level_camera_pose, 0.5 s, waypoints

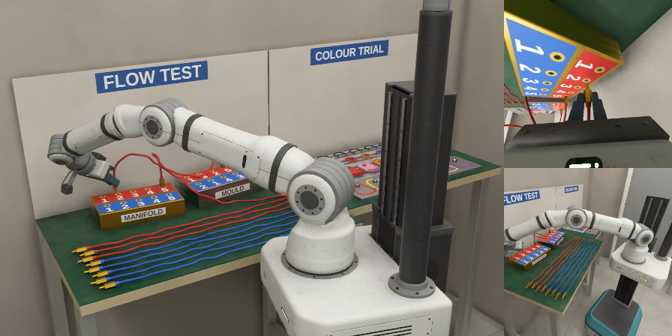R -428 635 1602, 38 68 63, -85 0 52, 14. Base. Camera 1532, -1 35 94, 100 2 0
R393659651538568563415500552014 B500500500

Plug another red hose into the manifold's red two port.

R394660652538567563415500552000
